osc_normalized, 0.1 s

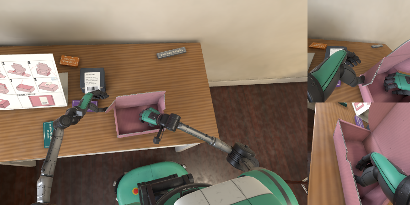R 431 34 18, 0 0 -100, 71 70 0, 23, tips 15 28 125, 21 65 125, 4 66 125, -13 66 122, -28 69 109. L 534 217 146, -7 -78 -62, -99 11 -2, 43, tips 13 -19 124, 21 -77 126, 4 -77 126, -12 -78 122, -27 -80 109. Base. Camera 203 191 1105, 28 -19 -94, -23 -97 13

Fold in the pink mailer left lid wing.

[0.000, 0.000, 0.000, 0.000, 0.000, 0.000, 0.50, 0.000, 0.000, 0.000, 0.000, 0.000, 0.000, 0.000, 0.000, 0.000, 0.000, 0.000, 0.000, 0.000, 0.000, 0.000, -0.017, -0.075, 0.002, 0.000, 0.000, 0.000, -0.18, 0.001, -0.016, 0.000, 0.000, 0.023, 0.000, 0.000, 0.022, 0.000, 0.000, 0.022, 0.000, 0.000, 0.022, 0.000, 0.000, 0.000, 0.000]
